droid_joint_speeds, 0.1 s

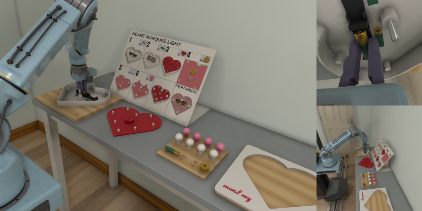R joints -5 52 39 94 -56 58 -44, 545 274 826, 0 0 -100, -100 1 0, 13. Torso joints 467. Base. Camera -73 -570 1303, 73 50 -47, 60 -80 6

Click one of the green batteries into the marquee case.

[-0.02, 0.06, -0.04, 0.01, -0.02, -0.08, 0.06, 1.00, -0.001, 0.000, 0.000, 0.00]
